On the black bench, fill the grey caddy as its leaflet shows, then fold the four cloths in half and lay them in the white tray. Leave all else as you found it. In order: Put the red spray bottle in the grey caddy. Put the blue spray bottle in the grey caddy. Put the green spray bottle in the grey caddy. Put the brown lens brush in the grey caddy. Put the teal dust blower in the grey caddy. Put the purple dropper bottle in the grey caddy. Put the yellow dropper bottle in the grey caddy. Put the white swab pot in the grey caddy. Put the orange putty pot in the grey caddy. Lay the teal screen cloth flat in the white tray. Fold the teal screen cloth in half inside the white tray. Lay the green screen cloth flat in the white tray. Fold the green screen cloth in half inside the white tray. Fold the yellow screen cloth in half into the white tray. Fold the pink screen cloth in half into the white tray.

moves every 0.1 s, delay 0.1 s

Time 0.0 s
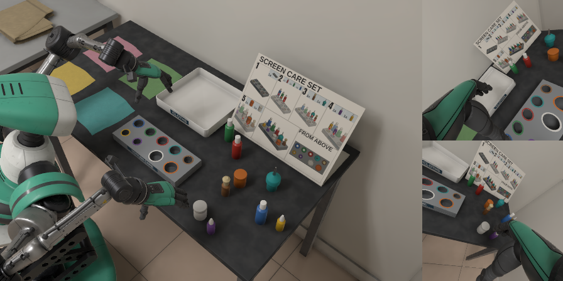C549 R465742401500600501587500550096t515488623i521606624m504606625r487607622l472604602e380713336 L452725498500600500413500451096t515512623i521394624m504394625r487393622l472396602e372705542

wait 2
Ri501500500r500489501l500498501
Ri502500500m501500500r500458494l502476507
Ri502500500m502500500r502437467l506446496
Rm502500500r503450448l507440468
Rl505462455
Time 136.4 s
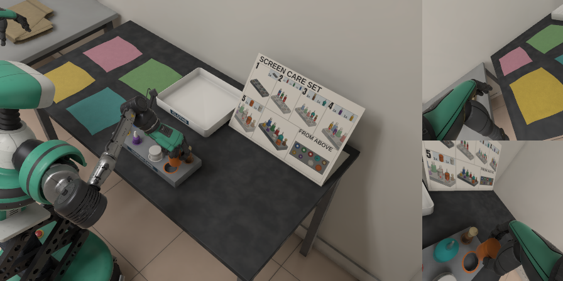C549 R468752459501600500596499474035t515521624i524571625m506571625r490543556l478542551e421707382 L308729587500600500444500417096t515512623i521394624m504394625r487393622l472396602e237738542

R495517503
R499517501500500500500
R500513501
R500508500
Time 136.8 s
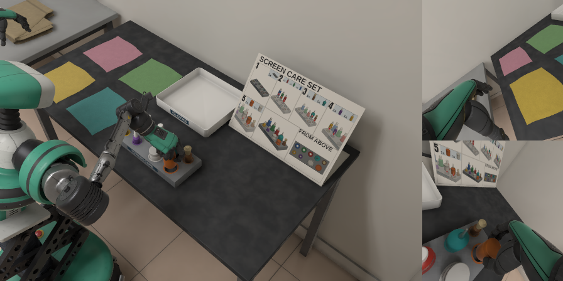C549 R465758461500600500596500474035t515521624i524571625m506571625r490543556l478542551e422707383 L308729587500600500444500417096t515512623i521394624m504394625r487393622l472396602e237738542

R500503500
hold
hold
R500501499
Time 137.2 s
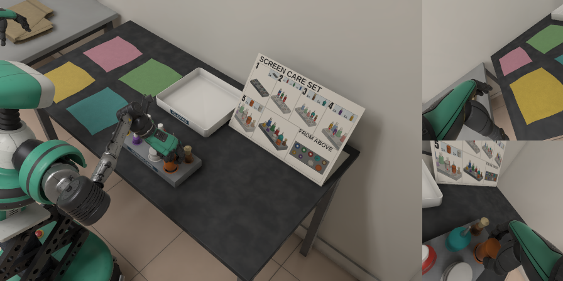C549 R465761461500600500596500474035t515521624i524571625m506571625r490543556l478542551e422707383 L308729587500600500444500417096t515512623i521394624m504394625r487393622l472396602e237738542

R500504499
R500504499
R500504499
R500504500
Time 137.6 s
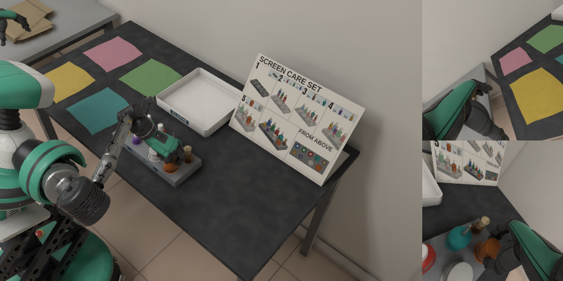C549 R465763461500600500596500474035t515521624i524571625m506571625r490543556l478542551e422707383 L308729587500600500444500417096t515512623i521394624m504394625r487393622l472396602e237738542

R500505500
R500506500
R500506500
R500506500
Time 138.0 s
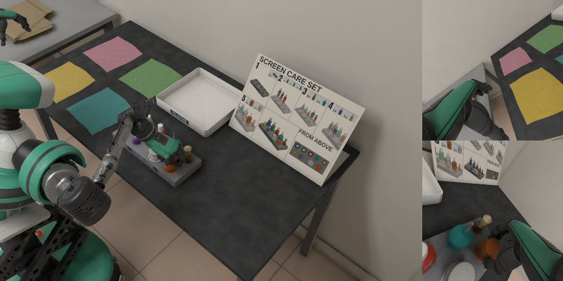C549 R465765461500600500596500474035t515521624i524571625m506571625r490543556l478542551e423707383 L308729587500600500444500417096t515512623i521394624m504394625r487393622l472396602e237738542

R500506500
R500506500
R500505499
R500503499
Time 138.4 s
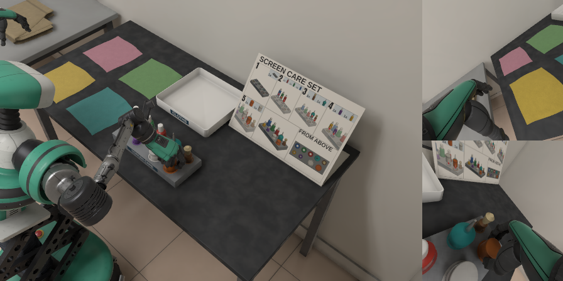C549 R465768461500600500596500474035t515521624i524571625m506571625r490543556l478542551e423708383 L308729587500600500444500417096t515512623i521394624m504394625r487393622l472396602e237738542

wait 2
Rt501508499i499496499m500496499
Rt500499500i500499500m500499500
Ri500501500m500501500
Rt500499500i500502500m500502500
Rt500499500i500503500m500503500
Rt500498500i500503500m500503500
R500500500t500493500i500507500m500507500r500500503l500499501
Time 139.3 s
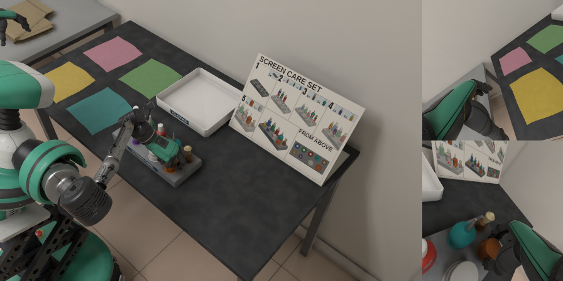C549 R465768461500600500596500474040t515519625i524573625m506574625r490543556l478542551e423708383 L308729587500600500444500417096t515512623i521394624m504394625r487393622l472396602e237738542

Rt500494500r500499504l500498505
Rt500496500r500497504l500499504
Rt500499500r500498505
Rr500499505l501500502
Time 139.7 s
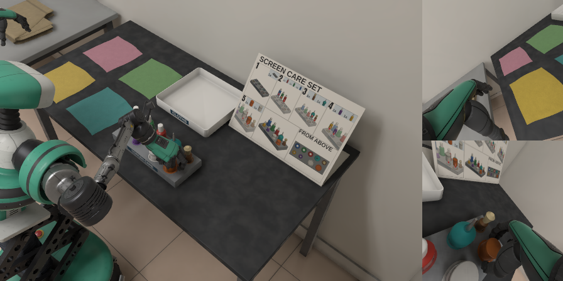C549 R465768461500600500596500474052t515513625i524580625m506580625r490541560l478540555e424708383 L308729587500600500444500417096t515512623i521394624m504394625r487393622l472396602e237738542

hold
Rr500500502l500500502
Rr500500502l500500502
hold
hold
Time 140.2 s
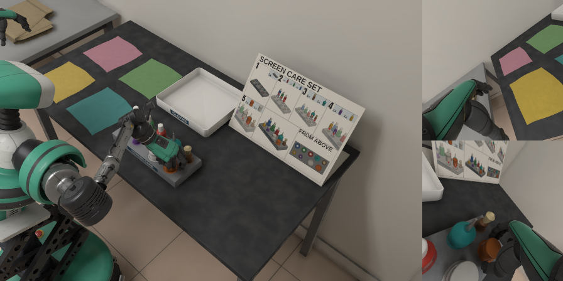C549 R465768461500600500596500474053t515512625i524580625m506581625r490540566l478540558e424708383 L308729587500600500444500417096t515512623i521394624m504394625r487393622l472396602e237738542

R499493500l500499501
R499486500
R500477499
R500471499l501500500
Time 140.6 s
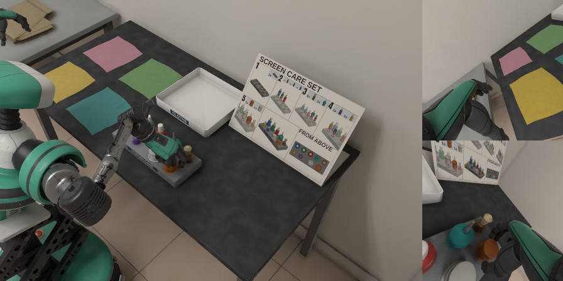C549 R465766461500600500596500474053t515512625i524580625m506581625r490540566l478539559e423708383 L308729587500600500444500417096t515512623i521394624m504394625r487393622l472396602e237738542

R500468500
R499468500500499500500t500501500i500499500
R499469501500496500500i499500500
R498469502500492501500t500502500i500499500m500498500
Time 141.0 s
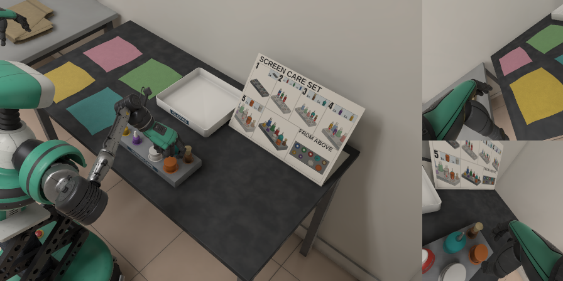C549 R465751461500600500597500475052t515513625i524580625m506581625r490540566l479539559e421706383 L308729587500600500444500417096t515512623i521394624m504394625r487393622l472396602e237738542

R498469504500488501500t500505500i500498500r500500499
R498470504500486500500t500502500
R498476503500488500500t500504500i500498500m500498500
R498482502500491500500t500499500i499500500m500499500
